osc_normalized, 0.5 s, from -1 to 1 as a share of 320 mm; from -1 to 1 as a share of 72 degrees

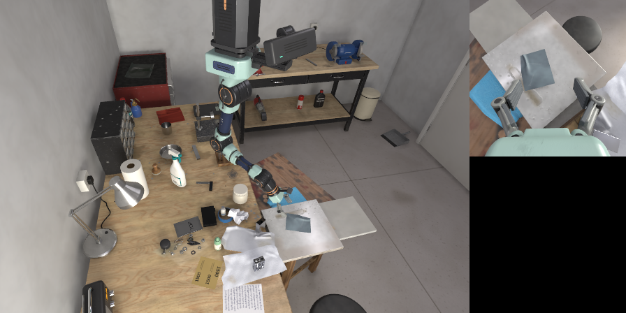R 350 -25 109, 65 9 -76, 13 -99 -1, 90. Base. Camera 567 -968 1334, -37 64 -68, 86 51 1

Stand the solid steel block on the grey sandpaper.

[-0.257, -0.267, 0.013, -0.001, -0.007, -0.220, -0.87, 0.000, 0.000, 0.000]
